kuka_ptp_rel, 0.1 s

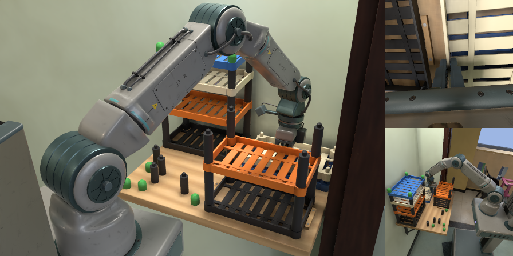R joints 22 59 -5 76 1 54 -112, 571 -261 817, -13 1 -99, 99 -7 -13, 5. Torso joints 524. Base. Camera -438 -396 1473, 81 33 -47, 37 -93 -3

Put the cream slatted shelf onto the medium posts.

PTP_REL {A1 -0.48, A2 -1.05, A3 -0.62, A4 -0.25, A5 0.54, A6 1.32, A7 -0.28}
GRIP(0.0)
